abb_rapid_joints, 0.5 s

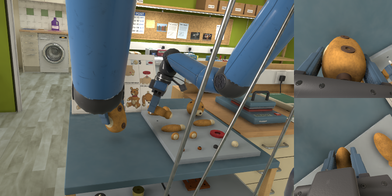R joints 5 22 77 15 -94 -49, 593 -201 85, 10 26 -96, 73 -68 -10, 34. L joints -19 24 78 16 -99 -130, 542 -3 103, -5 -27 -96, 49 -85 21, 81. Torso joints 744. Base. Camera -154 304 417, 80 -51 -31, -51 -85 8
T_ROB_R: MoveAbsJ [5.0,22.2,76.9,15.5,-94.1,-49.4], vmax, fine, tool0;
T_ROB_R: g_MoveTo 34.2;
T_ROB_L: MoveAbsJ [-18.6,23.8,77.6,15.9,-98.9,-129.6], vmax, fine, tool0;
T_ROB_L: g_MoveTo 81.0;
Set_torso [744.2];
Set_base [0.0,0.0,0.0];

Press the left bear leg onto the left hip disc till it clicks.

T_ROB_R: MoveAbsJ [8.3,16.5,86.4,33.6,-95.2,-17.3], vmax, fine, tool0;
T_ROB_R: g_MoveTo 0.0;
T_ROB_L: MoveAbsJ [-14.6,27.7,69.8,31.6,-96.0,-103.3], vmax, fine, tool0;
T_ROB_L: g_MoveTo 71.5;
Set_base [0.0,-0.1,0.0];
